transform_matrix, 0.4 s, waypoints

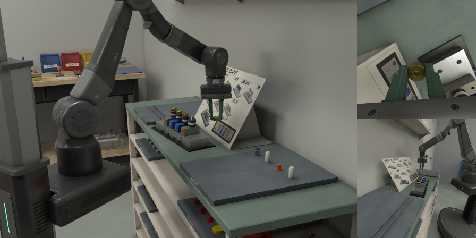R 528 -236 132, 0 0 -100, -62 78 -1, 24. Base. Camera -715 -1007 548, 76 58 -28, 60 -80 -3
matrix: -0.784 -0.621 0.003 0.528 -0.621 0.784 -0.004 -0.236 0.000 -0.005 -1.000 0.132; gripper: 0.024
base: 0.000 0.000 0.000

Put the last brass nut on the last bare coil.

matrix: -0.477 -0.879 0.003 0.544 -0.879 0.477 -0.007 -0.143 0.004 -0.006 -1.000 0.132; gripper: 0.000
